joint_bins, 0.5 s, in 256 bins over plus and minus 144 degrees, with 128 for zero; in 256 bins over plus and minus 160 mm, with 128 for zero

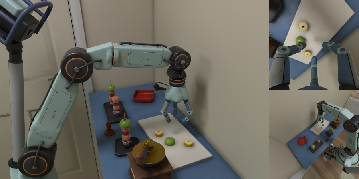R joints 19 13 74 4 81 -14, 492 -154 99, 1 0 -100, 99 -10 1, 52, tips 0 -34 147, 29 17 147, -29 17 147. Torso joints 84. Base. Camera -15 -738 605, 43 79 -44, 86 -51 -5

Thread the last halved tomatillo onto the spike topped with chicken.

131 125 137 129 122 127 93 128 128 128 128 128 128 128 128 128 128 128 128 128
